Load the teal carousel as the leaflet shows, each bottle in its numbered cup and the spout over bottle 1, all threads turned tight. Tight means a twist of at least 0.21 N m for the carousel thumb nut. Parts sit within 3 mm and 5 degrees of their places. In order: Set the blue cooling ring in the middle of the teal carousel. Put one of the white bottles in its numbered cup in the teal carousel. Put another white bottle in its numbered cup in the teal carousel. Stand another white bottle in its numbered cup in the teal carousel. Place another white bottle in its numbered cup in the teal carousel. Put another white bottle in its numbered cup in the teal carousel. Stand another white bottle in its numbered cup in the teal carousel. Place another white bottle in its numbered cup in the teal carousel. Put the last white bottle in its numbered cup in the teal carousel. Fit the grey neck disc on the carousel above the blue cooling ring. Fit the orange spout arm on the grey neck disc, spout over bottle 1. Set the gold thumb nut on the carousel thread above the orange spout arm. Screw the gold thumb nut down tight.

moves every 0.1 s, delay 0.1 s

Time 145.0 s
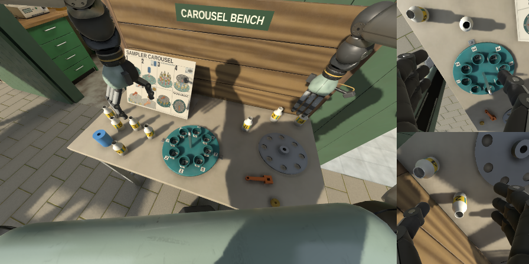C555 R619607359500600500428500431088t500443645i523548646m500548646r477548646e623523286 L442583336501600500568500574096t500559646i523446647m500446647r477446647e395497280

R509505503500505500500t500509499i500489500m500489500r500489500 L455526500500472501500t500493500i500509500m500509500r500509500
R510505503500505499500t500510500i500495500m500495500r500495500 L455527500500472500500t500492499i500504500m500504500r500504500
R511504503500505499500t500510500i500495500m500495500r500495500 L455526500501472500500t500491499i500503500m500503500r500503500
R511504503501505500500t500510500 L455526500501472501500t500500499e480519493
R511505503501506500500t500501500i500499500m500499500r500499500 L455527500500472501500t500491500i500508499m500508499r500508499e483517493
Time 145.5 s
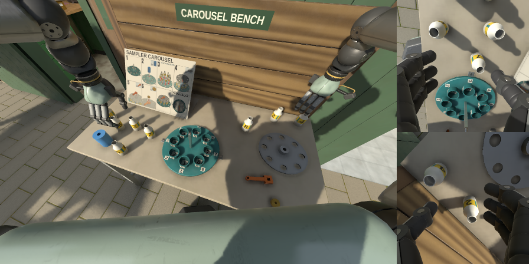C555 R625610361500600499422500438064t500455645i523537646m500537646r477537646e622525288 L417598337501600500520500598076t500549645i523456647m500456647r477456647e380509276

R511505503500506500500t500506500i500495500m500495500r500495500 L455527501500472500500t500499500i500501500m500501500r500501500
R510506503500505500500t500501500i500499500m500499500r500499500 L455527501500472500500t500496500
R510505504500505500500t500505500 L455527500500471501500t500498500
R509504503500505500500t500508500i500497500m500497500r500497500 L457525500500472501500
R509504502500504499500t500516497i500493499m500493499r500493499 L460523500501475501500
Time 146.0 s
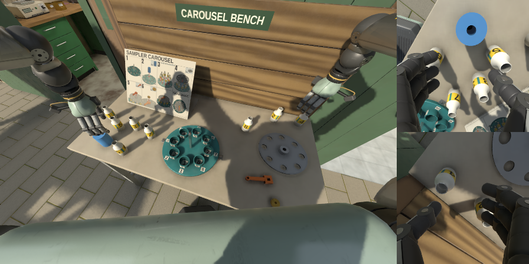C555 R631614364500600499416500447056t500461645i523534646m500534646r477534646e621528291 L393613338501600500466501594071t500546645i523458647m500458647r477458647e370520271

R509504502500504499500t500501500i500501500m500501500r500501500 L468519500501480501500
R508503502500504500500 L478513499500486500500
R507503502501503500500t500494501 L489506499500493500500
R506503501501503500500 L497501499
R505502500500503500500
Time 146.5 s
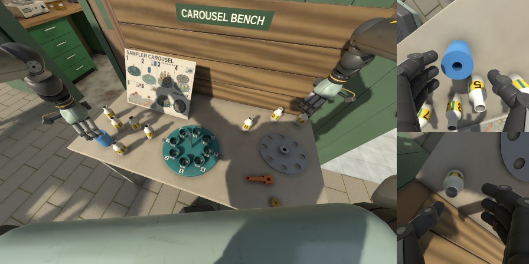C555 R635616366500600500412500452052t500464645i523534646m500534646r477534646e619530294 L380621338501600500441501581070t500545645i523458647m500458647r477458647e366527269

R504501500500502500500
R503501500
R502500500500501500500
hold
hold
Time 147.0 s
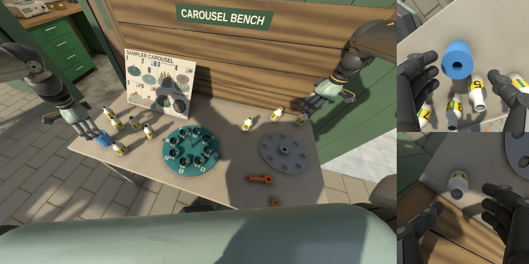C555 R637617366500600499411500455053t500464645i523535646m500535646r477535646e618531296 L380621338500600500442500581070t500545645i523458647m500458647r477458647e366527269

L500499499
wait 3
R500500498
R501500498
L500498498
R500499499
L500499499
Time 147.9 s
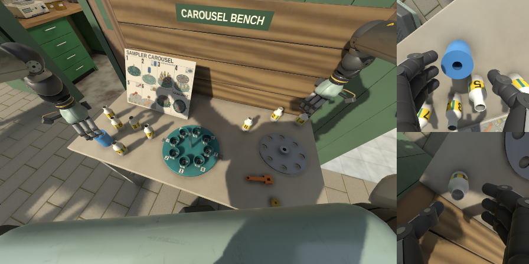C555 R638617366500600499411500455053t500464645i523535646m500535646r477535646e618531296 L380621338500600500442500581070t500545645i523458647m500458647r477458647e366527269

hold
L502503498
L506510496501499500500
L508515496
L505518496e499513506
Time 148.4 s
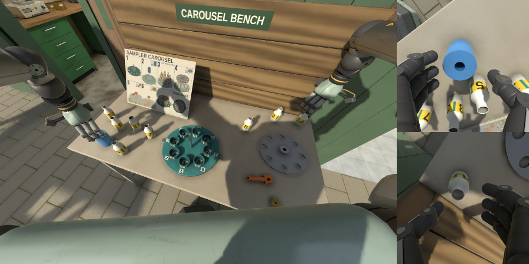C555 R638617366500600499411500455053t500464645i523535646m500535646r477535646e618531296 L382624338500600501441500581070t500545645i523458647m500458647r477458647e366528269

L502519498t500497500i500503500m500503500r500503500e499515506
L500518499500500500500t500493500i500507500m500507500r500507500
L500512499t500490500i500510500m500510500r500510500
Lt500488500i500511500m500511500r500511500
Lt500488500i500511500m500511500r500511500
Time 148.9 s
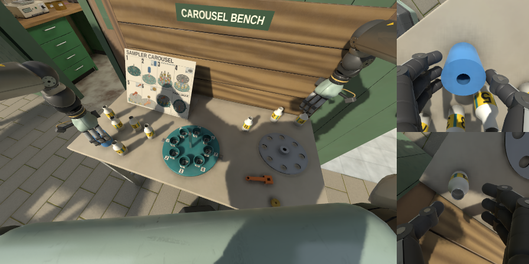C555 R638617366500600499411500455053t500464645i523535646m500535646r477535646e618531296 L383632337500600500441500581056t500538645i523465647m500465647r477465647e365534270

Lt500493500i500505500m500501500r500505500
Lt500499500m500502500
L500494499t500493498i500502499m500506498r500502499
L500483499t500487496i500506498m500510497r500505498
L504468499t500483495i500508498m500512497r500507498
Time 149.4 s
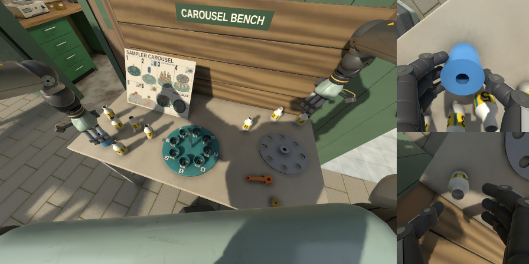C555 R638617366500600499411500455053t500464645i523535646m500535646r477535646e618531296 L383631337500600500441500581048t500533645i523472647m500467647r477473646e365533270

L511455498
L521453497t500484496i500508498m500515497r500505499
L532458496
L542468495r500503499e513479510
L549477495e519473514
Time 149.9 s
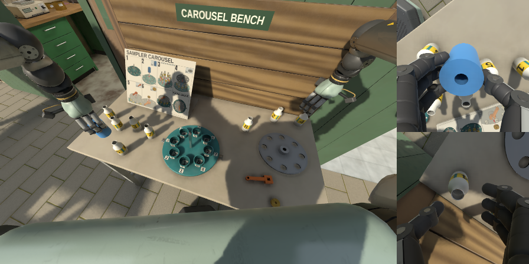C555 R638617366500600499411500455053t500464645i523535646m500535646r477535646e618531296 L394609336500600501441499581047t500531644i523473646m500467647r477477645e366526269

L553484495e521476517
L553488494e521483519
L554488494e523484520
L553488494e527479519
L552489494e530479518
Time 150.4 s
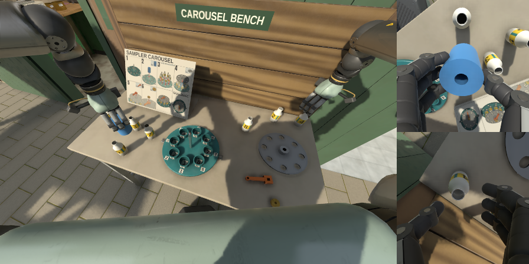C555 R638618366500600499411500455053t500464645i523535646m500535646r477535646e618531296 L423601334499600500441499581047t500531644i523473646m500467647r477477645e377514276

L553489494e530484519
L554488494e531488521
L553488494e533489521
L552488494e534490519
L553488494e537491518
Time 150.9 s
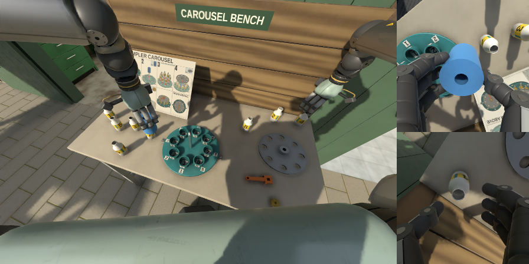C555 R637618366500600499411500455053t500464645i523535646m500535646r477535646e618531296 L452595331499600500441499581047t500531644i523473646m500467647r477477645e393505287

L552488494e538492517
L553488494e541492516
L552489494e542494514
L550492494e542496512
L540500495
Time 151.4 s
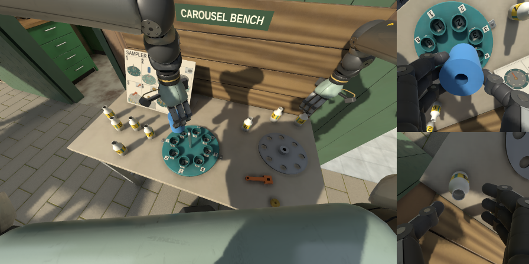C555 R637618366500600499411500455053t500464645i523535646m500535646r477535646e618531296 L482590328499600500441500581047t500531644i523473646m500467647r477477645e415500295

L523511497
L507514498
L500507499
hold
hold
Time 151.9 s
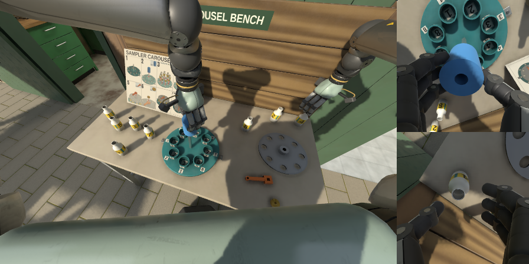C555 R637617366500600499411500455053t500464645i523535646m500535646r477535646e618531295 L491594327499600500441500581047t500531644i523473646m500467647r477477645e424502299

hold
hold
hold
L497499499
hold
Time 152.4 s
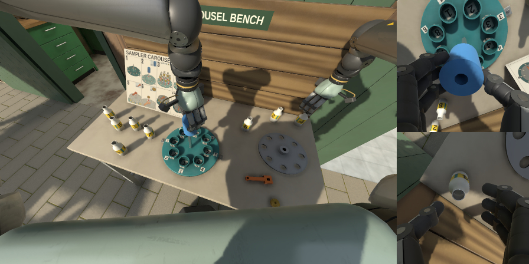C555 R637618366500600499411500455053t500464645i523535646m500535646r477535646e617531296 L491594328499600500441500581047t500531644i523473646m500467647r477477645e424502299

hold
hold
R501507499 L497503500497500499500t500486497i500507499
R503515499 L495507502495500499500t500487497i500506499m500514497
R503521500 L495511502496500499500t500488498m500513498r500502500
